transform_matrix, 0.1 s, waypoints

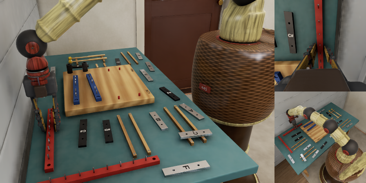R 814 -113 24, -1 0 -100, 97 -25 -1, 32. Base. Camera 908 618 488, -46 -76 -46, -85 52 -1
matrix: 0.249 0.968 -0.006 0.814 0.968 -0.249 0.003 -0.113 0.001 -0.007 -1.000 0.024; gripper: 0.032
base: 0.000 0.000 0.000

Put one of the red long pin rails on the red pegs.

matrix: 0.249 0.968 -0.004 0.815 0.968 -0.249 0.002 -0.112 0.001 -0.004 -1.000 0.023; gripper: 0.013
base: 0.000 0.001 0.000
